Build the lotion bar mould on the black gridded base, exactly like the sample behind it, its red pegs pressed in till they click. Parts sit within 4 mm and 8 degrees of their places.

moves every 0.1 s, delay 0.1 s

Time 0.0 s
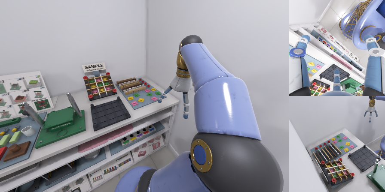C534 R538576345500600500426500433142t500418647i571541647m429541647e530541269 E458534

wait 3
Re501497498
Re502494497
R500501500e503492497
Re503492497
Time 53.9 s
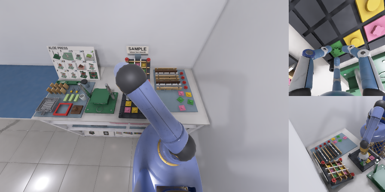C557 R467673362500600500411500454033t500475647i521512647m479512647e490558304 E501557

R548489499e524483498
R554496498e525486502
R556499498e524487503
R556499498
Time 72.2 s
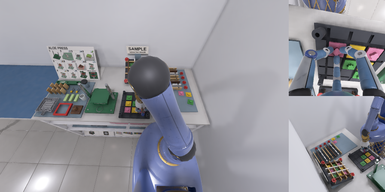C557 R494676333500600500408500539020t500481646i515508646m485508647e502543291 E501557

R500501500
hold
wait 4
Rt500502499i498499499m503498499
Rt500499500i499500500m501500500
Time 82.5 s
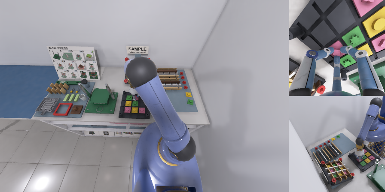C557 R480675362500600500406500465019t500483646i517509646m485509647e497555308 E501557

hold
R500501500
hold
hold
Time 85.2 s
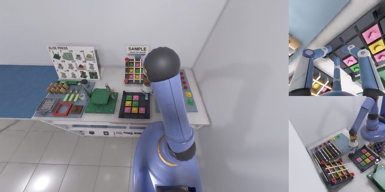C557 R508667360500600500406500467033t500476647i521512647m479513647e511545304 E501557

R554500496500502500500
R554500495500503499500
R553500495500503499500e518498504
R553500496500503499500
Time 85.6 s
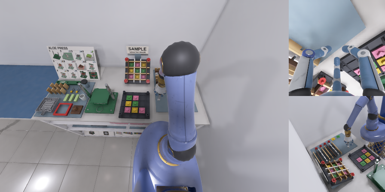C557 R531667358499600500404499471033t500476647i521512647m479513647e522543306 E501557

R553500496
R554500496500502499500
R554500495500503499500
R553500495
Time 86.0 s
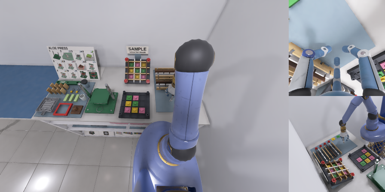C557 R552667357500600500404500473033t500476647i521512647m479513647e531543308 E501557

R553499496500502500500e521505508
R553499496500502500500
R552501495
R552502495500501499500
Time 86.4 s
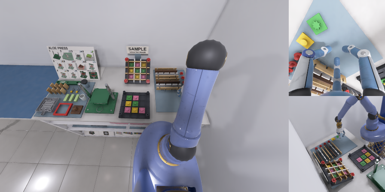C557 R575667355499600500403499476033t500476647i521512647m479513647e542545311 E501557

R545505496
R535511497
R523514498
R511512499
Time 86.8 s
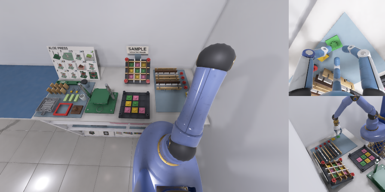C557 R595671354499600500403499477033t500476647i521512647m479513647e553549315 E501557

R503508500
hold
hold
hold
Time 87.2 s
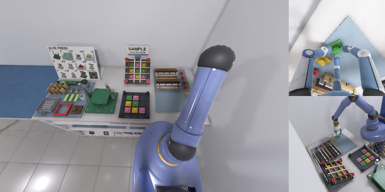C557 R597674354500600500403500477033t500476647i521512647m479513647e556552317 E501557

hold
R500500500
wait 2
R500503500e498503504
R500507500
R500510501
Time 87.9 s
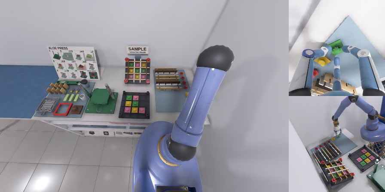C557 R597675354500600500403500477033t500476647i521512647m479513647e555552318 E501557

R501511500
R500508500e507503501
R500505500e507501498
Re504500498
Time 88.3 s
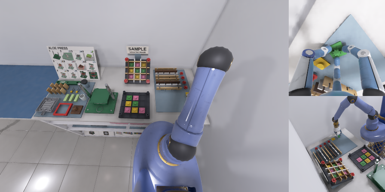C557 R597678354500600500403500477033t500476647i521512647m479513647e557554319 E501557

R500500500
hold
Rm500499500
Rt500503500i497498500m503498500
Rt500505500i496497500m505497500
Rt500505500i495497500m505497500
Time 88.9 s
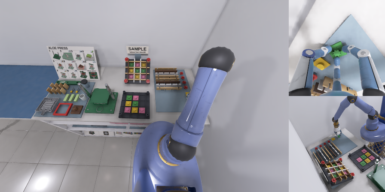C557 R597679354500600500403500477031t500476647i520512647m480512647e558554319 E501557

Rt500505500i500500499m505497500
Rt500505500i500501499m500500499
Rt500503499i495498498m504497498
Rt500504497i492496497m508495496
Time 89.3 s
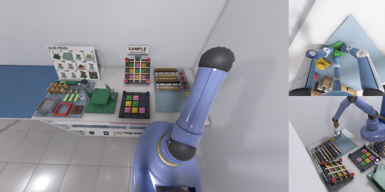C557 R597678354500600500403500477024t500481647i518510647m483510648e558554319 E501557

Rt500502498i495497498m506495497
Ri497498500
Ri497499499m505496498
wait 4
R499495500i496499499m505496498
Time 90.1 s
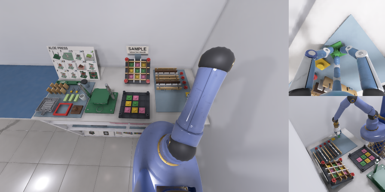C557 R597679354500600500403500477022t500481646i516509646m483510647e558554319 E501557

R497489500t500504499
R488482499
R476479498m506495497
R462484498499499500500
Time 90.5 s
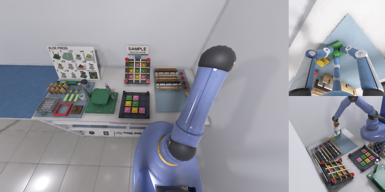C557 R596675354500600500403500477022t500481647i516509646m483510647e555551316 E501557

R452492498499497500500t500504498i495499498
R449497498500496500500m507495497
R449499497500495501500
R448500497499494501500i495498498
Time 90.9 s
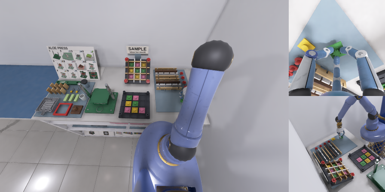C557 R579670353501600500403501475021t500482647i515509646m482509647e545544310 E501557

R448500497499493501500e475494492
R447500497500493501500
R448500497500493500500
R448500497500493500500
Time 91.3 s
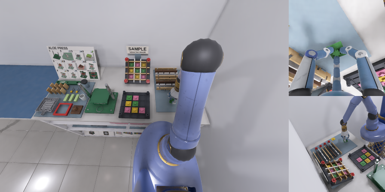C557 R553670351500600500407500464021t500482646i515509646m482509647e535542306 E501557

R448500497500493501500
R448500497500493501500
R448500497500494501500
R448500497500495501500
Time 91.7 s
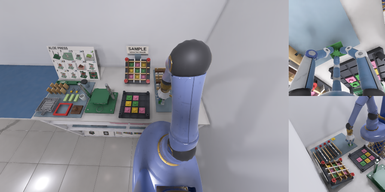C557 R530670349501600500411501455021t500482646i515509646m482509647e525541303 E501557

R449500497499495501500e476503495
R449500497
R452502497500499500500
R460506498
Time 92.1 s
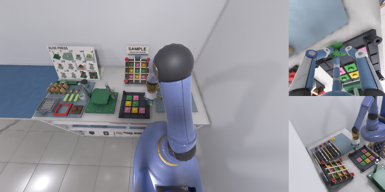C557 R508670348500600500414500449021t500482646i515509646m482509647e515542300 E501557

R470509499
R483510499
R493509499
R498505500
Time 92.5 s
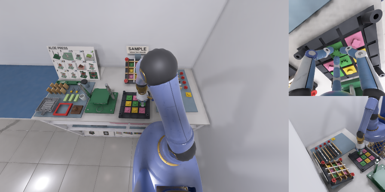C557 R495673347501600500414501449021t500482646i515509646m482509647e508545301 E501557

hold
hold
hold
hold
hold
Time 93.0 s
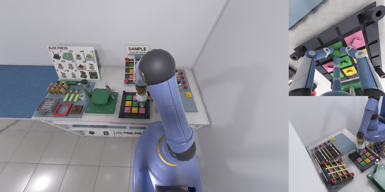C557 R494675347500600500414500449021t500482646i515509646m482509647e507546302 E501557

hold
R500501499500497500500
R500501499500494500500
R501502500
R501502500
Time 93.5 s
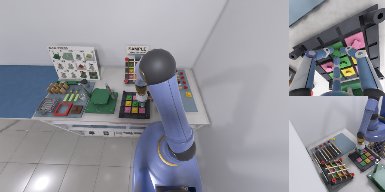C557 R494675346501600500416500445021t500482646i515509646m482509647e508546303 E501557

R500502500
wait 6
Rt500502499i498499499m503497498
Rt500501500i499500500m501500500
Rt500499500i501501500m499501500
Rt500498500i502501500m499501500
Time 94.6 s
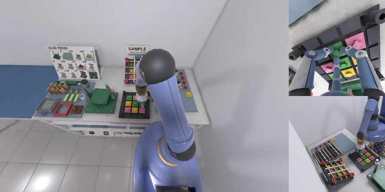C557 R494676347500600500417500444022t500481647i515509646m482510647e508546303 E501557

Rt500497500i502501500m498501500
Rt500497500i503502500m498501500
Rt500497500i503502500m497502500
Ri503502500m499501499
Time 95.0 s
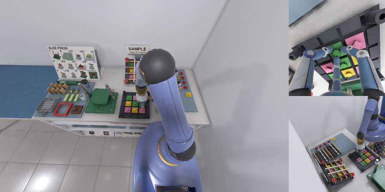C557 R494676347500600500417500444029t500478647i518511646m479511647e508546303 E501557

hold
Rt500499500
R501497500
R501491500i501500500
R508485502
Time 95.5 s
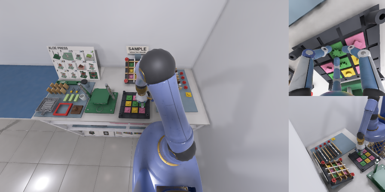C557 R494675347500600500417500444032t500476647i520512646m479512646e508546303 E501557

R519479505
R533481508500501500500
R544489511500503500500
R551496512499505500500e518498506
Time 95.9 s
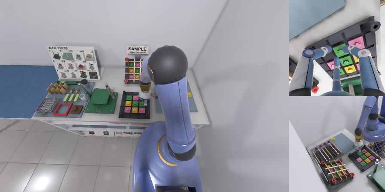C557 R502668349500600500417500445033t500475647i521512646m479512646e514542300 E501557

R553499513500506500500
R553500513500507499500
R552500513500508499500
R552500513500509499500
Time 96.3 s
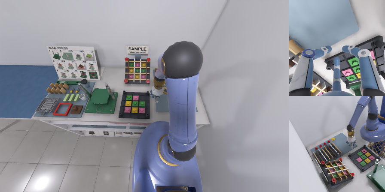C557 R525667355500600500412500452033t500475647i521512646m479512646e523541303 E501557

R553500512500510499500
R553500512500509500500e516506514
R552500513501509500500
R552499513501509499500
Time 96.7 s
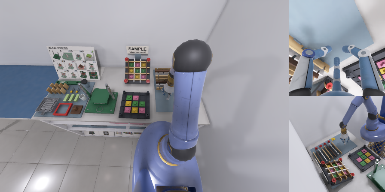C557 R547667360500600499406499465033t500475647i521512646m479512646e531544309 E501557

R552499513500509499500
R552500513500508499500
R552500513501507499500
R552500512501505500500
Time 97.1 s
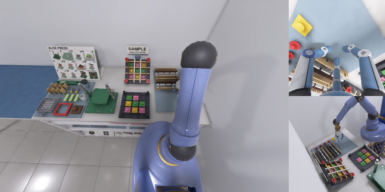C557 R570667366500600499403500478033t500475647i521512646m479512646e541548316 E501557

R551501512500503500500e523517516
R545506511e520518516
R534512509e519518513
R522514505501500499500e514514509
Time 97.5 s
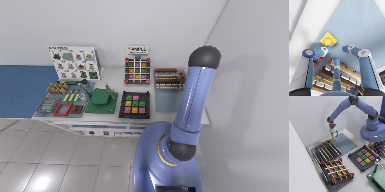C557 R592668372499600499401499483033t500475647i521512646m479512646e551556323 E501557

R511512503
R503508501
R500504500
hold
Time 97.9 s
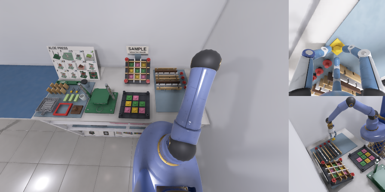C557 R598673374500600500401500483033t500475647i521512646m479512646e555560326 E501557

hold
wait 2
R500503500
R499507500
R499510500
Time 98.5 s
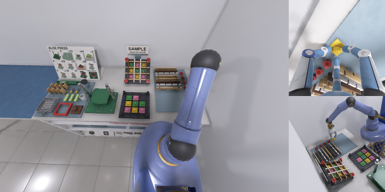C557 R598674374500600500401500483033t500475647i521512646m479512646e556561326 E501557

R499510500
R500508500
R500505500
R500502500
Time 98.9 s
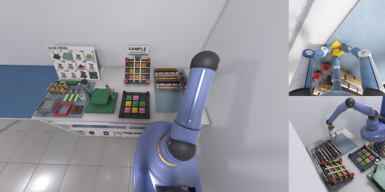C557 R597678374500600500401500483033t500475647i521512646m479512646e556563328 E501557

hold
hold
Rt500505500i497498500m504498500
hold
Rt500505500i497498500m504498500
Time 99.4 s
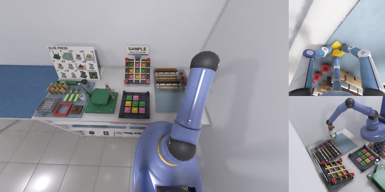C557 R597679374500600500401500483031t500477647i521512646m479511646e556563328 E501557

Rt500505500i496498500m504498500
Rt500505500m504498500
Rt500500499i496498500m499500500
Rt500499499i496498500
Rt500505498i497498498m504497498
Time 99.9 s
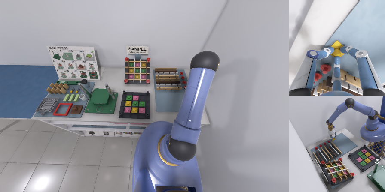C557 R598679374500600500401500483021t500482647i516510646m484510647e556563328 E501557

Rt500507498i497498498m507496497
Rt500506499i498499499m507497498
Ri498498499
Ri497498498m505496498
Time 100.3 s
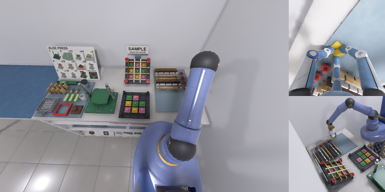C557 R597679374500600500401500483020t500483647i516509646m484510646e556563328 E501557

hold
R500497500
R500491500
R496482499i496498498
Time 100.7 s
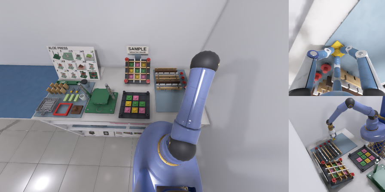C557 R597678374500600500401500483020t500483647i516509646m484510647e556563328 E501557

R489471499
R476471498
R460481496m506495497e473481487
R449491495t500505497i495497498m507495497e470484488
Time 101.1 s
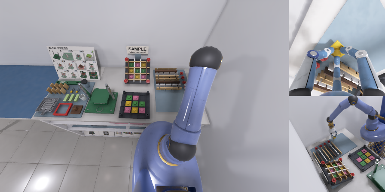C557 R590667373500600500401500483020t500483647i515509646m484510647e552556323 E501557

R446497494500499500500t500506497e472486488
R446499494e474489489
R446500494499499501500t500505498e475491489
R445500494499498501500e476492489
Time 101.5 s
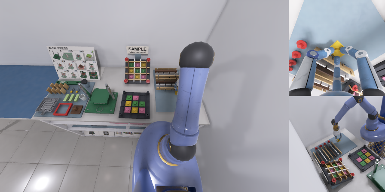C557 R566666370501600501402501482019t500483647i515509646m484510647e539549317 E501557

R445500494e476493489
R446500494500498501500e476495489
R446500495e477496489
R446499495500498500500
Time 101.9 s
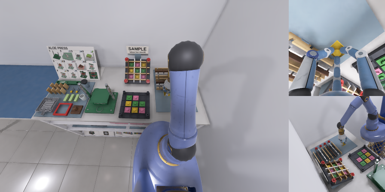C557 R546666367500600500402500479019t500483647i515509646m484510647e528546312 E501557

R446500494
R445500494500499501500
R445500494500499501500
R446501495
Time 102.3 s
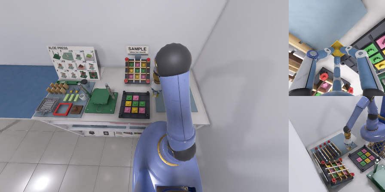C557 R522666365501600501403501477019t500483647i515509646m484510647e518545307 E501557

R447503495499499501500
R455509495e477508499
R468518496
R481520498
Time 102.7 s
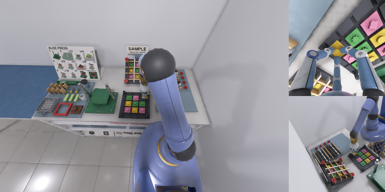C557 R498669362500600500403500476019t500483647i515509646m484510647e508547306 E501557

R492516500
R498509499
R500503499501500500500
hold
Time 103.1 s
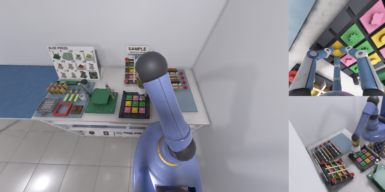C557 R494675361500600500403500476019t500483647i515509646m484510647e504551309 E501557

hold
Ri495498498m507494496
hold
R500500500
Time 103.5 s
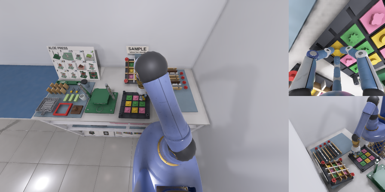C557 R494675361500600500403500476019t500483647i515509646m484510647e504551308 E501557

hold
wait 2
R500501501500501500500
R500502501500502500500
R500502501500502500500
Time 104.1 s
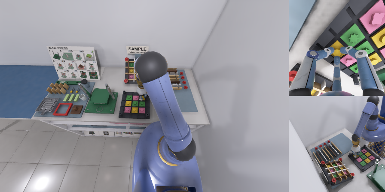C557 R494675361500600500403500476019t500483647i515509646m484510646e504551309 E501557

R500502500
hold
R501501500
hold
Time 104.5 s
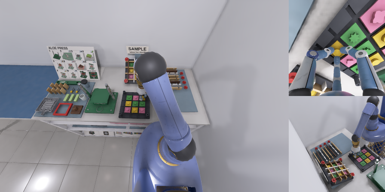C557 R494676362500600500402500479019t500483647i515509646m484509646e504552309 E501557

R500501500
hold
hold
hold
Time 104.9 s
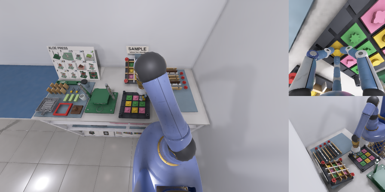C557 R494676362500600500402500479019t500483647i516509646m484509646e504552309 E501557

R500499500
R500498500
hold
R500499499
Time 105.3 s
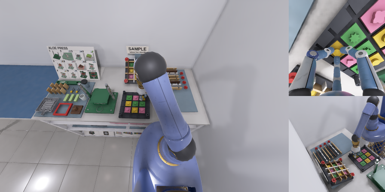C557 R494676362500600500402500479019t500483647i516509646m484509646e504552309 E501557

R500500499
R500501500
hold
hold
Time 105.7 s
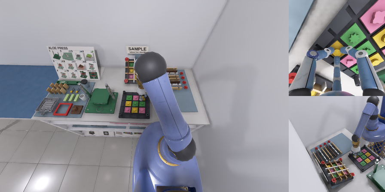C557 R494676361500600500402500479019t500483647i516509646m484509646e504552309 E501557

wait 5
Rt500503499i498499499m504497498
Rt500499500i499500500m501500500
Ri501500500m499500500
Rt500498500i501501500m499501500
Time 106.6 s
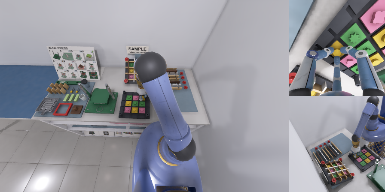C557 R494676362500600500402500479021t500482647i516510646m483510647e504552309 E501557

Rt500498500i502501500m498501500
Rt500497500i503502500m498501500
Rt500495500i504502500m496502500
Rm497501500
hold
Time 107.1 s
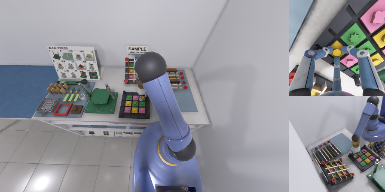C557 R494676362500600500402500479028t500478647i519511646m481512647e504552309 E501557

hold
R500497500
R500491500
R503481503
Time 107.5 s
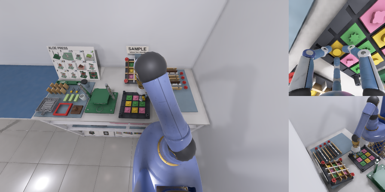C557 R494675361500600500402500478032t500476647i521512646m479512647e504552309 E501557

R507472508
R514474516500504500500
R522485525500512501500
R524495529501517501500
